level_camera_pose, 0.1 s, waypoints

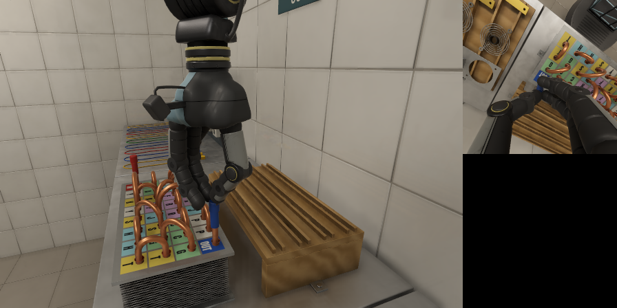R -30 183 365, 0 100 -2, -76 1 65, 0, tips 0 -8 173, 30 3 177, 0 12 178, -30 117 163. Camera 382, -1 32 95, 100 2 0
R492546341500600498424501565000t500500500i500500500m500500500r500500500

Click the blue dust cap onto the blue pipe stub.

R492545342499600498424501565001t500497501i500504501m500499499r500501499
